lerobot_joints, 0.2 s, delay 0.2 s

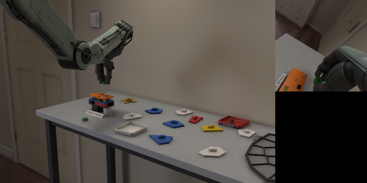R joints -16 42 65 33 -89 -61, 690 301 144, 1 0 -100, 14 99 0, 16, tips 19 37 149, 31 73 151, 8 72 150, -14 51 68. Torso joints 678. Camera -401 -961 499, 70 68 -24, 69 -72 -1
{"j1.pos": -16.2, "j2.pos": 41.6, "j3.pos": 64.8, "j4.pos": 33.0, "j5.pos": -89.2, "j6.pos": -61.4, "grip.pos": 14, "thumb_x.pos": 19.3, "thumb_y.pos": 37.5, "thumb_z.pos": 149.3, "index_x.pos": 31.1, "index_y.pos": 72.9, "index_z.pos": 150.6, "middle_x.pos": 8.3, "middle_y.pos": 71.5, "middle_z.pos": 149.9, "ring_x.pos": -13.9, "ring_y.pos": 51.4, "ring_z.pos": 67.7, "t1.pos": 678.0}

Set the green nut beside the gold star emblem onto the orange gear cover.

{"j1.pos": -17.7, "j2.pos": 41.0, "j3.pos": 64.3, "j4.pos": 35.8, "j5.pos": -93.5, "j6.pos": -69.2, "grip.pos": 0, "thumb_x.pos": 20.4, "thumb_y.pos": 50.3, "thumb_z.pos": 146.3, "index_x.pos": 30.1, "index_y.pos": 66.1, "index_z.pos": 149.1, "middle_x.pos": 8.0, "middle_y.pos": 66.4, "middle_z.pos": 147.9, "ring_x.pos": -13.9, "ring_y.pos": 50.5, "ring_z.pos": 68.2, "t1.pos": 678.0}
